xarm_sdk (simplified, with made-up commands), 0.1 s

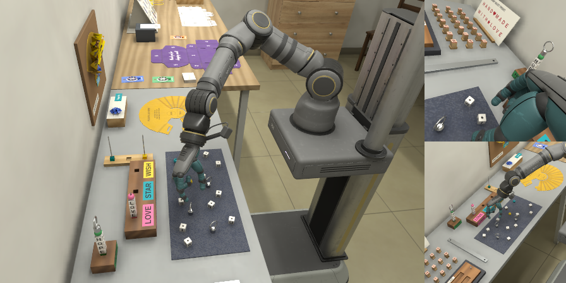R 485 283 104, -27 28 -92, 80 59 -6, 27, tips 13 12 105, 12 66 106, 5 37 62. Camera 546 812 665, -15 -78 -60, -99 15 5
arm.set_servo_cartesian([485.0, 282.5, 104.1, -176.6, -22.5, 125.2])
arm.set_gripper_position(282)
arm.move_thumb(12.5, 12.0, 104.7)
arm.move_index(12.3, 66.0, 105.6)
arm.move_middle(5.1, 36.7, 62.2)

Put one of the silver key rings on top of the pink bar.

arm.set_servo_cartesian([483.1, 291.0, 58.8, -178.3, -26.0, 136.4])
arm.set_gripper_position(286)
arm.move_thumb(12.6, 11.6, 104.7)
arm.move_index(12.2, 65.9, 105.6)
arm.move_middle(5.1, 36.7, 61.9)
